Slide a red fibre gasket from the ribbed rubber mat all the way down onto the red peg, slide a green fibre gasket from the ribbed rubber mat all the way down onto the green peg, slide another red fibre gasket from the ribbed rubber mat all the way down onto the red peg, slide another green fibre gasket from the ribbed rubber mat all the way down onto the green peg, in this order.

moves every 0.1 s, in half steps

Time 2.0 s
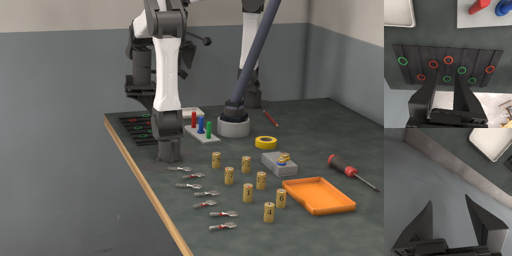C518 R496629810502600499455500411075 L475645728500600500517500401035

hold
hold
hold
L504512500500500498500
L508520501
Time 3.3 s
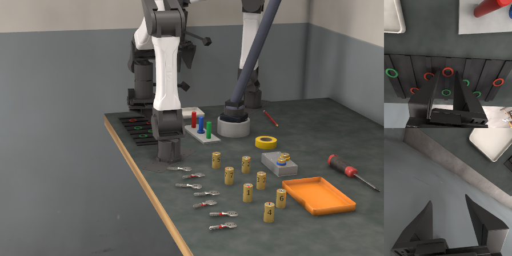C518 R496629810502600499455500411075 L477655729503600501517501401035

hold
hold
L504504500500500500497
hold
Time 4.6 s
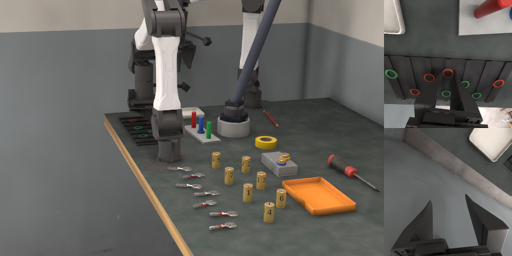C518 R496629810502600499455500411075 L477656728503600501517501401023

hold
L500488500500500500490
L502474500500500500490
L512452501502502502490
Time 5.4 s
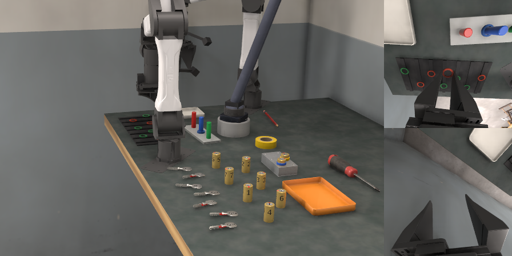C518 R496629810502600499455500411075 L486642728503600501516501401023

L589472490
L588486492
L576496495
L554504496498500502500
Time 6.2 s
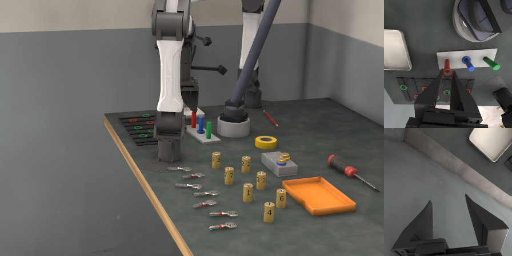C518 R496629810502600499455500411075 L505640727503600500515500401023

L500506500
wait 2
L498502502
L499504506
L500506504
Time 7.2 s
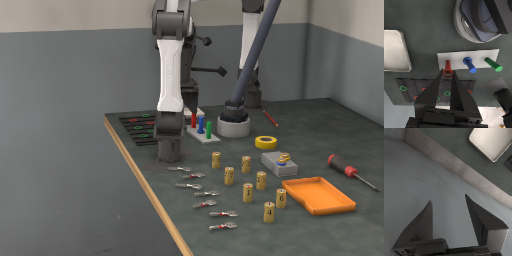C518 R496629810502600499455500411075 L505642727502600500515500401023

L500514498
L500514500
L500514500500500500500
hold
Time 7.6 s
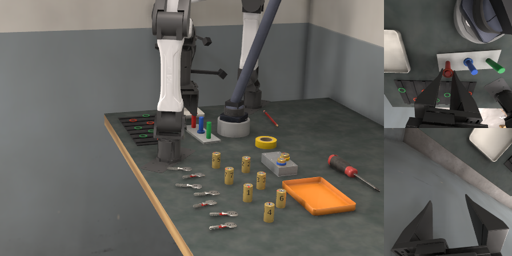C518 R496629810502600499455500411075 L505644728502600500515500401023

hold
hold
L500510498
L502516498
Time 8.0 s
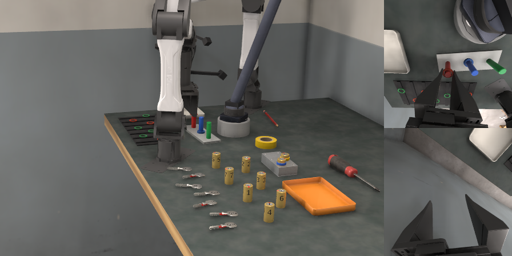C518 R496629810502600499455500411075 L505644727502600500515500401023

L502522498
L500528500500498498500
L500530500
L502532498
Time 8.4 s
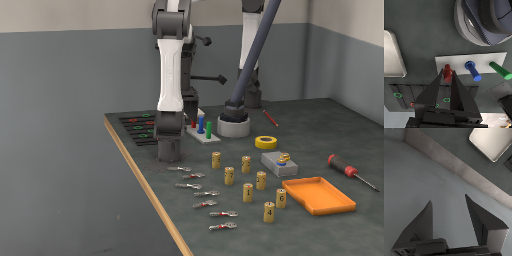C518 R496629810502600499455500411075 L505649727503600500516500401023

L500528498498500500500
L500526500
L500520500
L498514498
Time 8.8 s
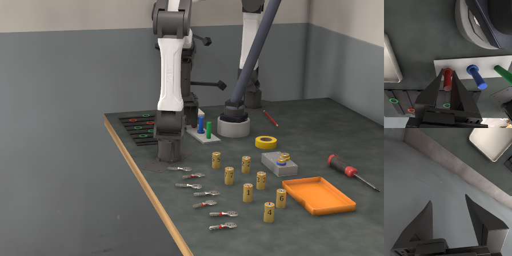C518 R496629810502600499455500411075 L506653727503600500515499401023

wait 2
L500504500
hold
L500504500500500500512
hold
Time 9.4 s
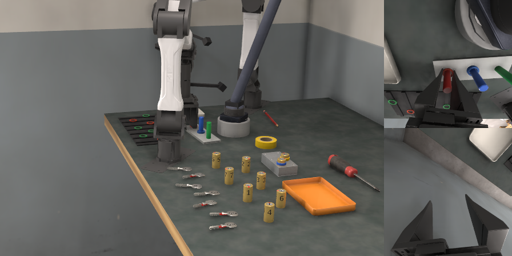C518 R496629810502600499455500411075 L506654727503600500515499401027

hold
hold
L500500500
L498488500
L496470500502498500500
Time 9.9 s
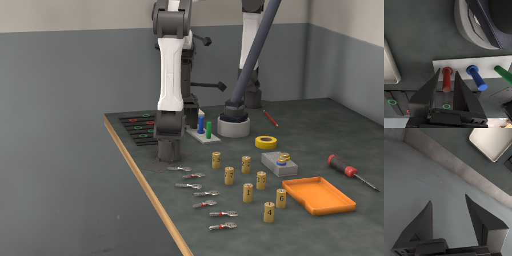C518 R496629810502600499455500411075 L505653727503600499516498401035

L500440504
L501420506
L496420502
L489438493
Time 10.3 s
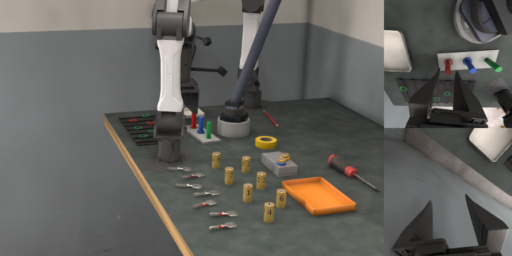C518 R496629810502600499455500411075 L505641727503600500516500401035

L473464479
L452484469
L427496458
L409504446500498502500
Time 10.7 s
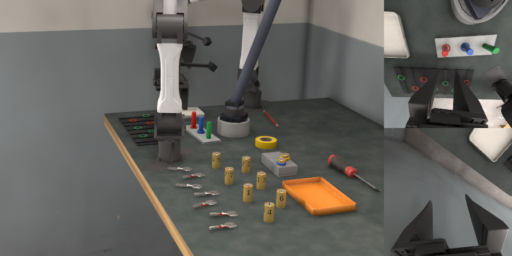C518 R496629810502600499455500411075 L497637723503600501516500401035

L398514437500498502500
L396524436
L400538437
L411546442
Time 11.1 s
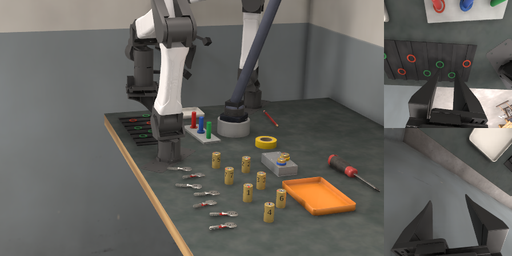C518 R496629810502600499455500411075 L477642712501600501517500402035

L432546452
L454540465502500498500
L476532481
L491524491
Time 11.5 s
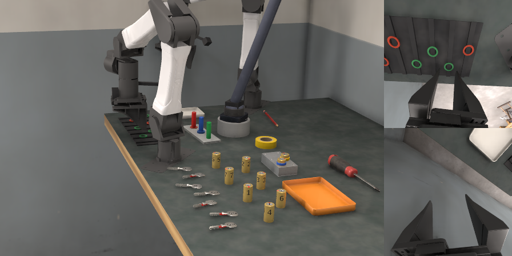C518 R496629810502600499455500411075 L467649705501600501517501402035

hold
L502506498
hold
hold
L502510500
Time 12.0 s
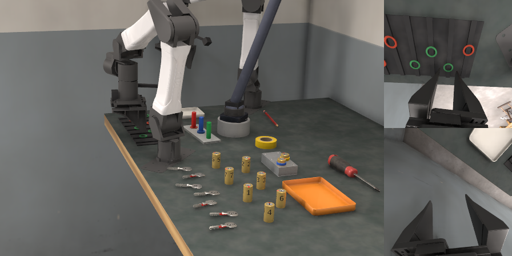C518 R496629810502600499455500411075 L467650704502600501517501402035

L502518498
L502526498
L502526498500500498497
L502522500
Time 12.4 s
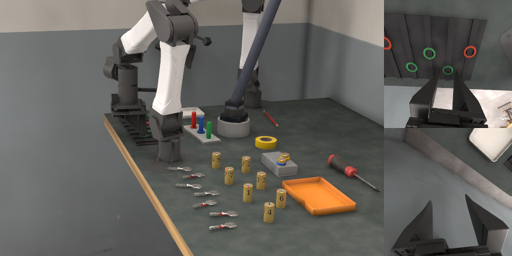C518 R496629810502600499455500411075 L467654704502600501518500402032

L502516502500500498497
hold
L502504500502500500497
hold
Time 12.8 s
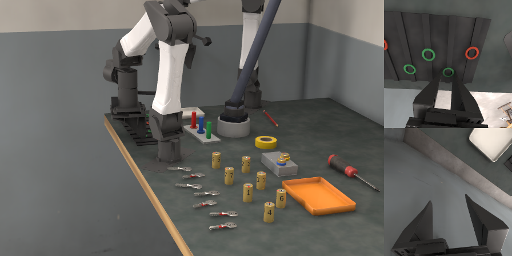C518 R496629810502600499455500411075 L467656704502600501517500401025

L502502498500500498497
hold
L502500502500500500497
L500500502502500500500
hold
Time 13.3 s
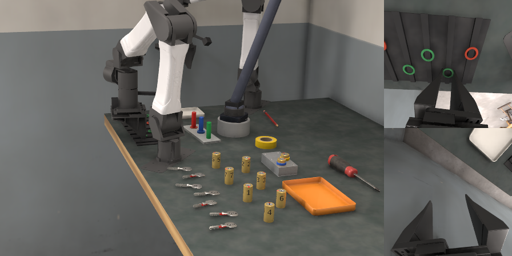C518 R496629810502600499455500411075 L467656704502600501518501402023

hold
L500486502500500500490
L502470504500500500490
L513444505502502500490
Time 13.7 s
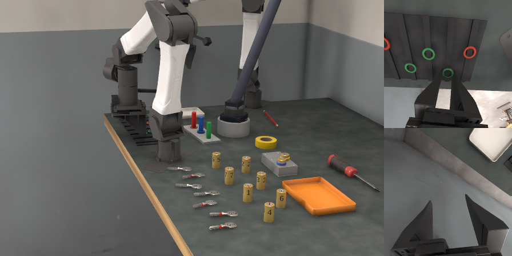C518 R496629810502600499455500411075 L467653704502600500517500402022

L531426504504508502500
L558426499502514502500
L582440496502518500500
L608464492500520498500
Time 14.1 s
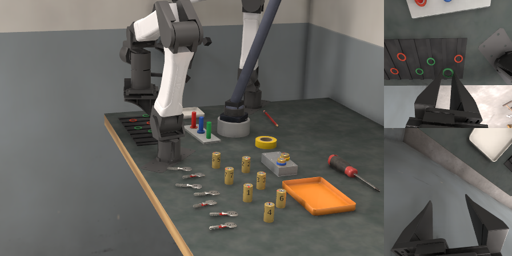C518 R496629810502600499455500411075 L477642704502600502509502400022

L620482492498520498500
L628494489498520498500
L625498487496520498500
L615500487498520500500
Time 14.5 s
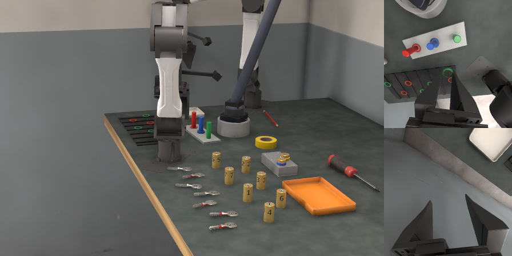C518 R496629810502600499455500411075 L502639704504600502494502400022

L603500488498520500500
L579500491498516500500
L554502496498512500500
L528506497
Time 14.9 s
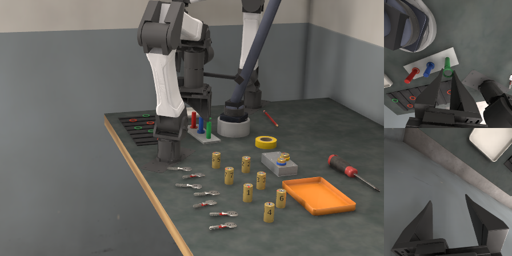C518 R496629810502600499455500411075 L516640702504600500485500401022

L512508499
L504506500
L502506498
hold
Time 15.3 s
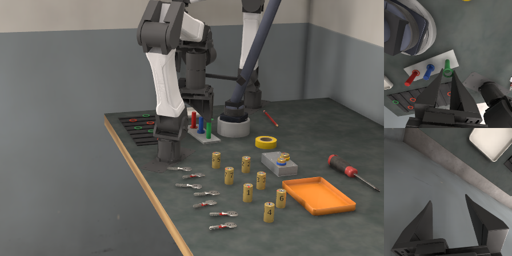C518 R496629810502600499455500411075 L517640702504600500484501401022

hold
L498504500500502502500
L498506500
L498508500500502502500
L498508500
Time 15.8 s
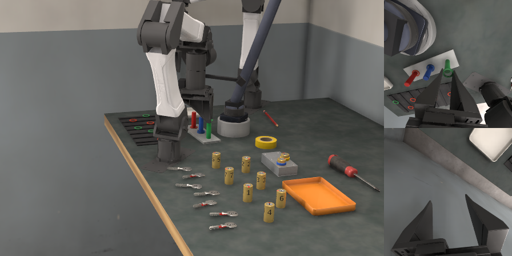C518 R496629810502600499455500411075 L516641702503600500484501401022

L500508500
L500508500
L498510500
L500514500
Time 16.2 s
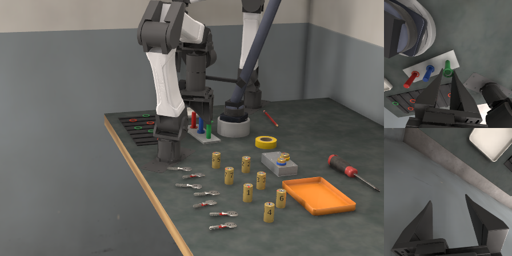C518 R496629810502600499455500411075 L517642702504600500483501401022

L500516500
L500514500
L500510500
hold
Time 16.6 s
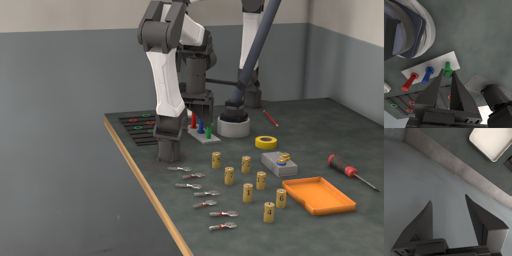C518 R496629810502600499455500411075 L517644702504600500483501401022

L498504500
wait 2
L500508498
L500516498
L498524500500502502500
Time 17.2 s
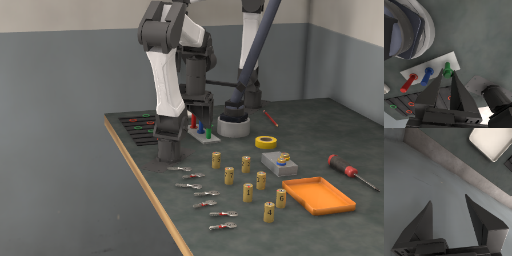C518 R496629810502600499455500411075 L517646702504600500483501401022

L498528500
L500530500
L500532500
L500528500498500500500
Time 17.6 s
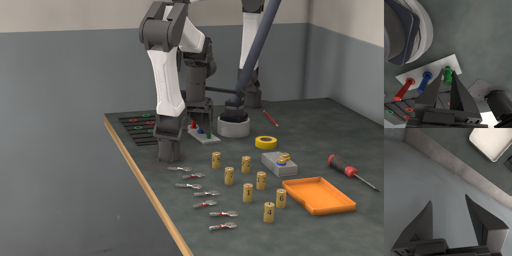C518 R496629810502600499455500411075 L517651702503600501483501401022

L500524500
L502518498500500500500
L500512498
hold
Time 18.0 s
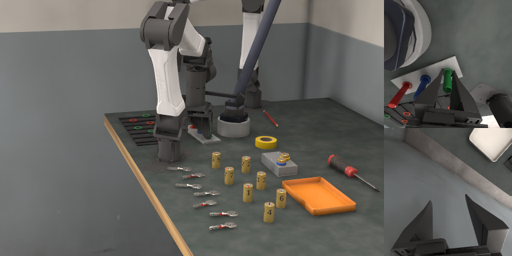C518 R496629810502600499455500411075 L517653702503600500483501401022

hold
hold
L500502500500500500512
hold
hold
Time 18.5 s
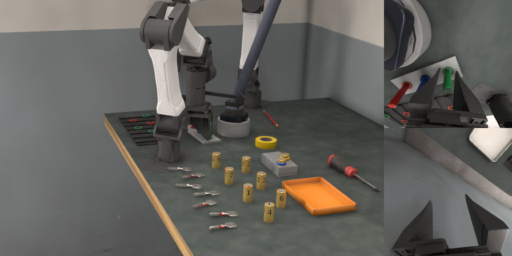C518 R496629810502600499455500411075 L517653702503600500483501401034

hold
L500496500
L500482502
L500460504502500500500
L503438506
L502428502
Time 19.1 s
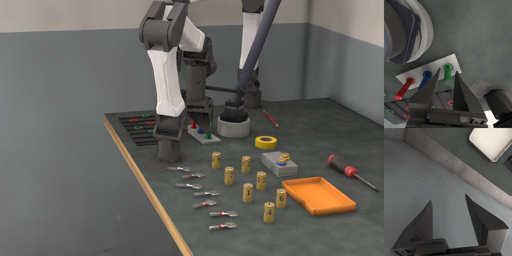C518 R496629810502600499455500411075 L517649702503600500483501401034

L498430498502498498500
L487446493500494500500
L473468491500490500500
L449488492498484500500
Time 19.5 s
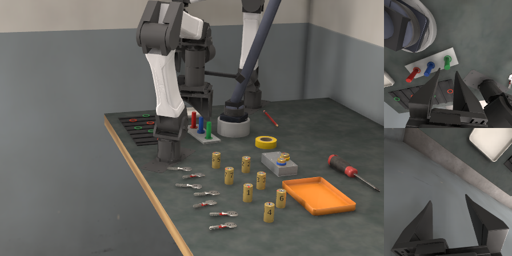C518 R496629810502600499455500411075 L515638701503600500486501401034

L427500492500480500500
L408512491500476502500
L396522488500474502500
L396534486498474500500
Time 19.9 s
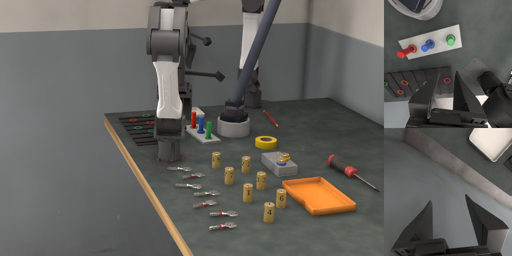C518 R496629810502600499455500411075 L498639701502600502501502400034

L402546487498476500500
L420548487498480500500
L442542489498484498500
L465532490498490498500
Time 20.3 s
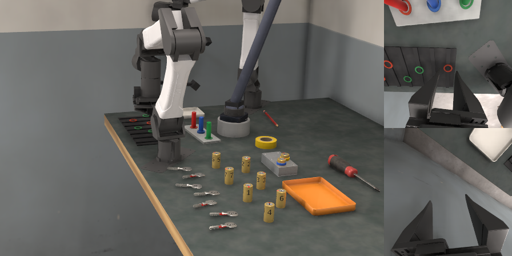C518 R496629810502600499455500411075 L484646699501600501514501401034

L483524494
L496514496500498498500
hold
hold
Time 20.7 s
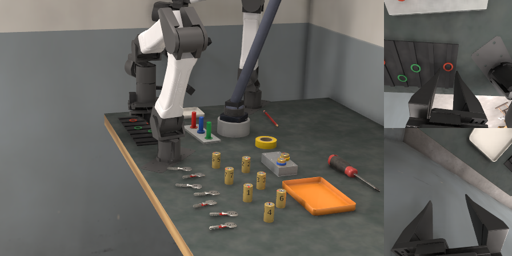C518 R496629810502600499455500411075 L480650698502600501517500402034

hold
L504510500
L506518501
L504524502
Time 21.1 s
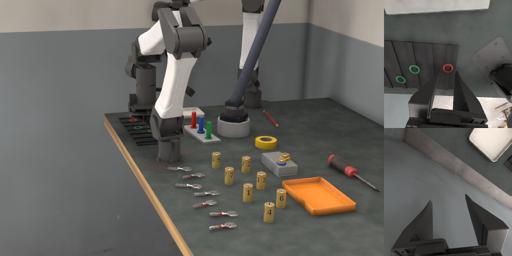C518 R496629810502600499455500411075 L481652698502600501517500402034

L504526502500502498497
L502520502
L502514502502500500497
L502508502
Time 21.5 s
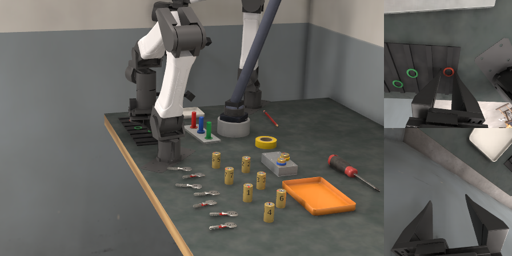C518 R496629810502600499455500411075 L481655699502600501517501401028

L502506500500500500497
L502502500
L502500500500500498497
hold
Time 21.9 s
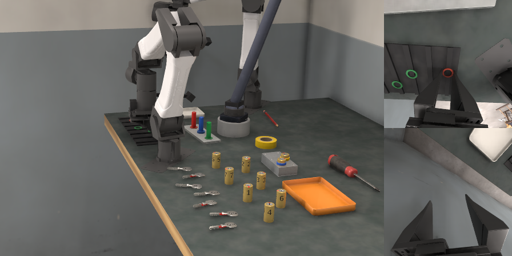C518 R496629810502600499455500411075 L481655698502600501517500401023

L500500500500500500497
hold
L500498500500500500490
L502486502500500500490
L503470506502500500490
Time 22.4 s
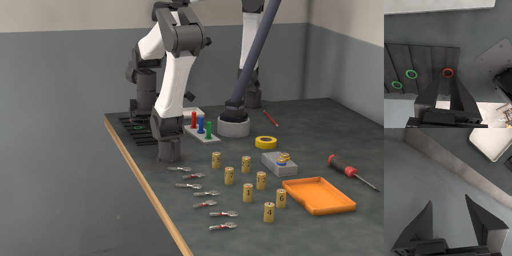C518 R496629810502600499455500411075 L481655698503600501517500401023

L510444517
L521426528
L542426547500502500500
L558440564
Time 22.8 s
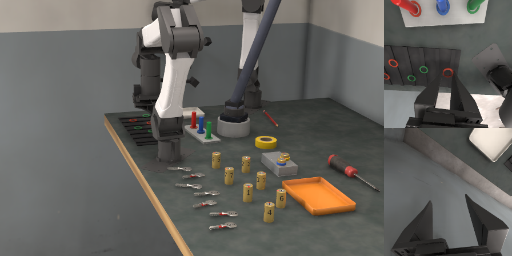C518 R496629810502600499455500411075 L484645702503600502517502401023

L572464580498502498500
L577482590
L573494588
L566498579
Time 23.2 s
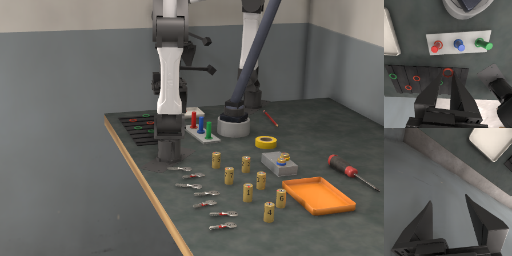C518 R496629810502600499455500411075 L497639717504600501516501401023

L549502561500502500500
L535504540
L518508520
L507510509
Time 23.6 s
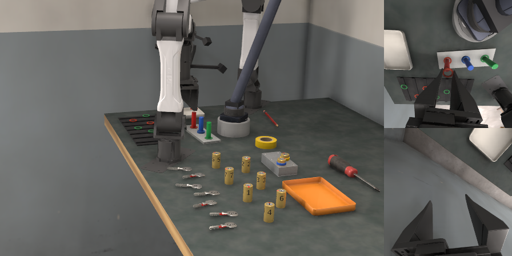C518 R496629810502600499455500411075 L505639727504600501515500401023

hold
L500506502
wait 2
L500502498
L500502498500502502500
L498504498
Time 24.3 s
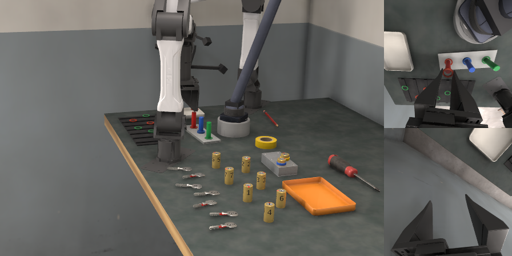C518 R496629810502600499455500411075 L506640728504600502515501401023

L498506498500502504500
L498508496
L498512498
L500514498
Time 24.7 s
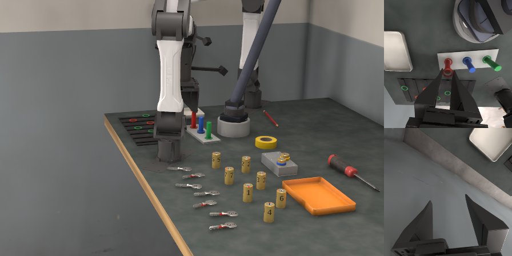C518 R496629810502600499455500411075 L506641727502600502514501401023

L500514500500500500500
L498514498
L500514498
hold
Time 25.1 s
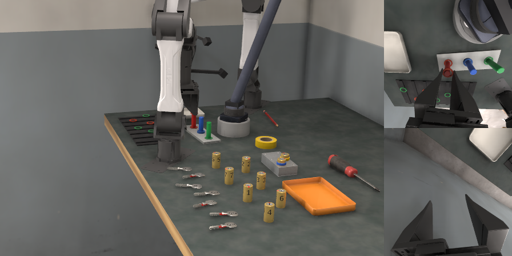C518 R496629810502600499455500411075 L506643727503600502514502401023

L498508500
hold
hold
L500508498
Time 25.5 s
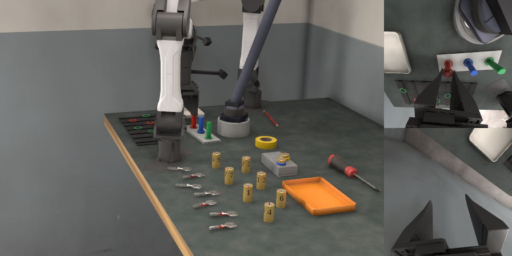C518 R496629810502600499455500411075 L506644727503600502514502401023

L498516498
L500524498
L500530498
L498532498
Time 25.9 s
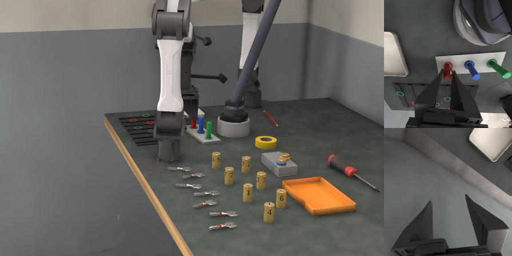C518 R496629810502600499455500411075 L506648727503600502514502401023

L500532500
L500530500
L498526500
L496520500
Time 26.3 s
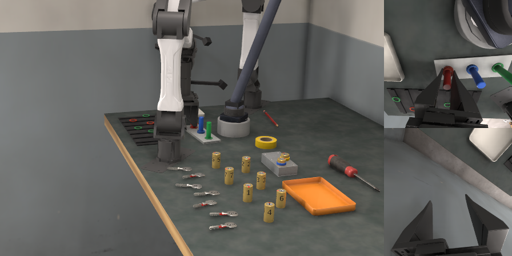C518 R496629810502600499455500411075 L506652728503600502514502401023

L498514500
L500508498
hold
hold
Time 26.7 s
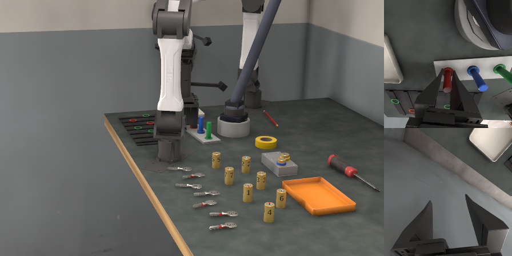C518 R496629810502600499455500411075 L506653728503600502514502401023

L498504498498498500512
hold
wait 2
L498500498500500500500
L498486500
